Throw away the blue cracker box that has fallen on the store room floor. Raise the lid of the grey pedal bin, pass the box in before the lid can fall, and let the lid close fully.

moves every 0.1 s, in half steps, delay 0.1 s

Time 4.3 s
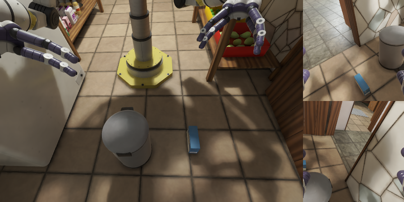C555 R414569321575535444455464418202t529383735i529616735m471616735r471384735e339594472 L578600395460544420417520552202t529617735i529383734m471383734r471617734e552611552

hold
Lt500488505i500507503m500507503r500493503
Lt500441516i500522509m500522509r500478509
Lt500391511i500572516m500572516r500428516
Lt500358483i500587512m500587512r500413512
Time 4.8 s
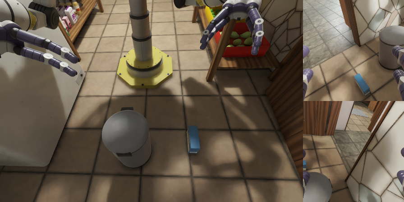C555 R414568321575535444455464418202t529383735i529616735m471616735r471384735e339594472 L578600395460544420417520552158t529580747i529396740m471396740r471604740e552611552

Lt500380462i500581503m500581503r500419503
Lt500433467i500543498m500543498r500457498
Li500514499m500510499r500490499
Lt498472480i500525497m500499499r500501499
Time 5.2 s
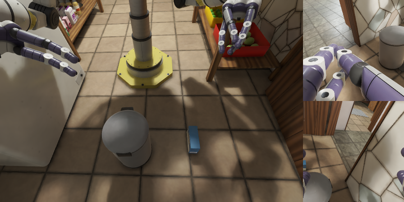C555 R414568321575535444455464418202t529383735i529616735m471616735r471384735e339594472 L578600395460544419417520552000t529470733i529453752m471483749r471517749e552611553

Lt492489491i500543482m500505487r500495487
Lt481512499i500544456m500512460r500485459
Lt474531501i500531431m500502435r500498435
Lt477535504i500524432m500495442r500505443
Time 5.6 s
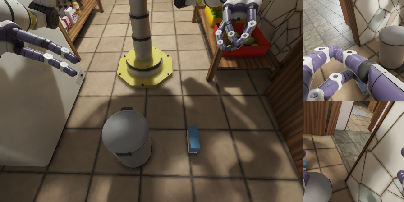C555 R414569321575535444455464418202t529383735i529616735m471616735r471384735e339594472 L578600395460544420417520552000t524469731i529456745m471489735r471510735e552611552

Lt491520501i500510455m500493462r500508462
Lt496508500i500493491m500497489r500505489
Lt498501499i500497495m500497494r500504494
Rt500501500i500499500m500499500r500501500 Lt499500500
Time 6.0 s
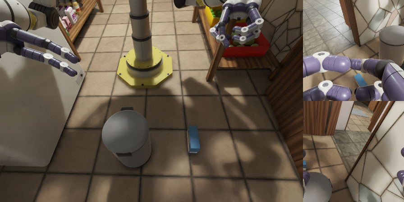C555 R414569321575535444455464418202t529383735i529616735m471616735r471384735e339594472 L578600395460544420417520552000t501502734i529481679m471484677r471517677e552611553

R516510501507504488500t500512500i500488500m500488500r500512500 L492504501500502494500
R540526505516512473500 L482512505501504486500t500500501i500501498
R570544507525518456500t500510500i500489500m500489500r500511500e601552551 L470522506501506478500t500500501
R590554508532522442500t500506499i500490499m500490499r500510499e636560565 L457530509502510470500t500499500
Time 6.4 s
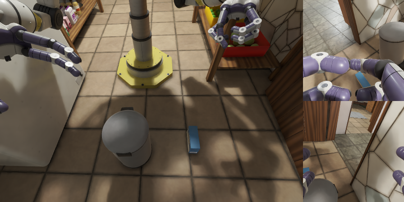C555 R419572322576531443448476418184t529395735i529605735m471605735r471395735e343596474 L576602396462547421420526554000t500502734i529481674m471482673r471518673e552611554

R602560509538524434500t500505500i500489500m500489500r500511500e654556572 L451534511502512466500t500499500
R604560511541524433500t500506500i500489500m500489500r500511500e659546577 L447538512502514464500t500499500i500501499
R602558509540524435500t500507500i500488500m500488500r500511500e659532573 L447540512502516464500
R608562509543522433500t500508500i500489500m500489500r500511500e661520573 L447542512502518464500
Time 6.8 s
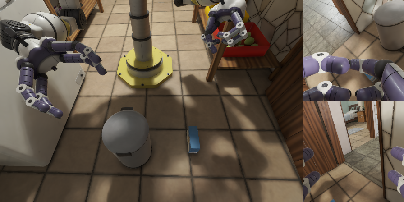C555 R439582323577512437436526428164t529402735i529592735m471592735r471408735e372607487 L566609398468557424433543561000t500501734i529482673m471482673r471518673e552611559

R608556507542520435500t500508500i500489500m500489500r500511500e658506567 L451542515502520466500
R609556511542520435500t500509500i500488500m500488500r500511500e650494566 L451544515502520468500
R610554509542522437500t500509500i500488500m500488500r500511500e602494565 L453546515502522470500
R612554509544522435500t500509500i500488500m500488500r500512500e554498562 L453550515500522472500
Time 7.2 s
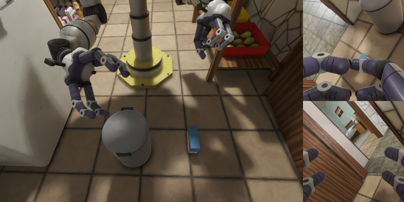C555 R461593324570498429453574452138t529413735i529578735m471578735r471422735e403608499 L556619401474566429455557569000t500500734i529482673m471482673r471518673e554611565

R606550507542526439500t500509500i500495500m500495500r500510500e530500554 L457550515498522474500
R606548509540530439500t500510500i500495500m500495500r500505500e535496548 L459550517498524474500
R598542509536530444500t500510500i500497500m500497500r500503500e540494537 L465546516497522478500
R584534508531528452500t500502500i500499500m500499500r500501500e539492523 L471542514497518484500
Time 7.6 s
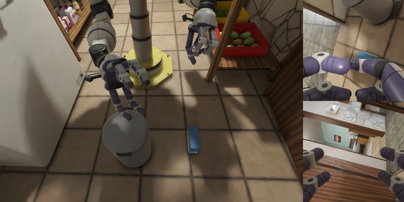C555 R482603325554493416487598484118t529426735i529569735m471569735r471432735e412608510 L547629404477570432479564574000t500500734i529482673m471482673r471518673e558611571

R574528507527526458500t500507500i500485499m500485499r500514499e547488515 L475540512495518488500
R562518506522520465500t500504500i500499500m500499500r500501500e512496495 L483532511495516492500
R550522507520512473500t500512499i500486499m500486499r500513499e466508474 L489528509494512494500
R534522504517508481500t500501500i500506500m500506500r500493500e446512464 L491522507496510496500
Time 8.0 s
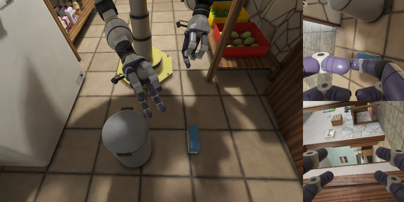C555 R494607325539495408513599500103t529432735i529560734m471560734r471440734e419606513 L543636406477570433493568573000t500500734i529482673m471482673r471518673e563610576

R534528506517504483500e464508472 L491520507496508496500
R536516504515502483500e491500479 L494518506496508496500
R532518504517504481500e495500482 L489518507496508496500
R544518507524506474500e498498474 L485526509492512493500
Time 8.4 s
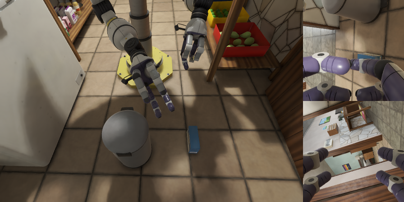C555 R501612326533502406529595512106t529434735i529566734m471566734r471434734e416607509 L541641408475569432501570571000t500500734i529482673m471482673r471518673e566610579

R563526510539512459500e516492469 L477542514489520487500
R581532513553514449500e521488451 L467550518487526479500
R587536518559516450500e509486426 L457548517490528475500
R583536518563518452500e512482417 L447540516490528471500
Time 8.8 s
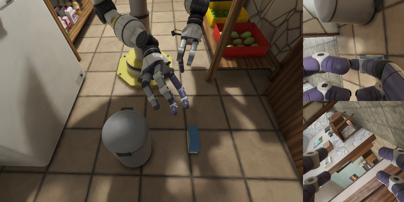C555 R512617328528517405554578530107t529433735i529566734m471566734r471433734e420605504 L536648410473568432516573566000t500500734i529482673m471482673r471518673e571609583

R577536517565518456500e516476407 L443532514492528471500
R577532517567518458500e517468393 L439526514494528470500
R573530515569520461500e518458379 L435520512496528468500
R571530513571522463500e530446378 L433516510498528468500
